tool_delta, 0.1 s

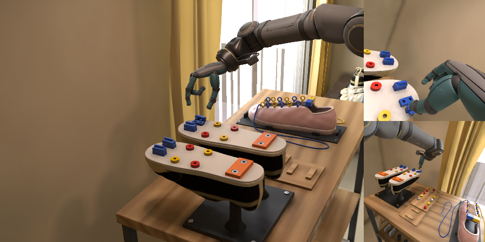R 20 402 971, -23 91 -34, -96 -27 -5, 25, tips 12 14 104, 12 65 105, 6 37 62. Base. Camera 612, -2 42 91, 100 6 0

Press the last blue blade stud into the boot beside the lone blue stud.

R498499500495510523499t500500500i500500500m500500500 B500500500
